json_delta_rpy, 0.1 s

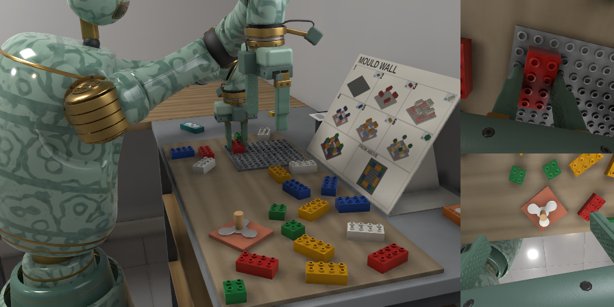R 401 -414 239, 0 0 -100, 0 -100 0, 110. L 508 17 36, 1 0 -100, 99 -13 0, 30. Base. Camera 63 -1149 459, 32 88 -34, 93 -35 -3

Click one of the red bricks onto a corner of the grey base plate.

{"left": {"grip": 0.38}}
